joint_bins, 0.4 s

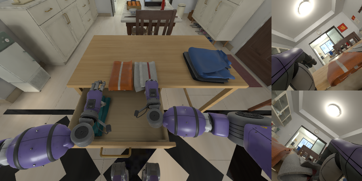R joints 73 36 -92 110 -52 -81 103, 538 -69 783, 81 -1 -59, 59 0 81, 4, tips 16 21 124, 20 39 121, 5 41 122, -13 47 122. L joints 55 59 -78 129 -55 -73 103, 463 172 792, 74 0 -67, -67 1 -74, 96, tips 15 12 123, 21 -104 125, 4 -106 125, -12 -107 121. Torso joints 345. Base. Head 0 54. Camera 182 0 1214, 58 0 -81, 0 -100 0

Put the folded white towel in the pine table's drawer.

127 135 127 155 147 118 112 0 128 128 128 128 128 128 128 128 128 128 128 128 128 128 128 128 128 128 128 254 128 128 128 128 128 128 128 128 128 128 128 128 128 128 128 128 128 128
